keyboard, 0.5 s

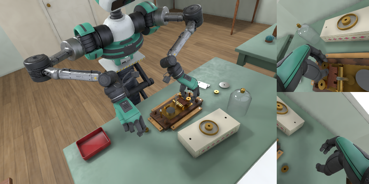R -93 526 409, -1 100 0, 57 1 -82, 38, tips 15 20 124, 23 74 125, 6 73 125, -10 40 66, -21 39 59. L 160 609 621, -1 100 -1, -92 -1 38, 15, tips 15 -29 124, 25 -60 126, 6 -59 125, -10 -42 56, -22 -41 51. Base. Camera 674, -11 64 76, 99 16 0

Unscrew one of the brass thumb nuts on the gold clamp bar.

L> a1 w2 q56 x15 middle 0 -2 1 little -1 -2 -1
